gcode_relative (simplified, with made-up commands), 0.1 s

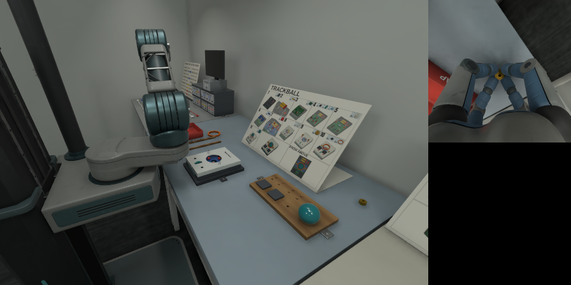R 267 399 820, 0 0 -100, -10 100 0, 14, tips 0 -17 157, 17 0 157, 0 17 157, -17 0 157. Base. Camera 122 -572 1224, 37 81 -45, 90 -43 -2

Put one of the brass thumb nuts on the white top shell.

G91 G1 X0.0 Y0.1 Z2.7 A0.0 B0.0 C0.0 S0.1
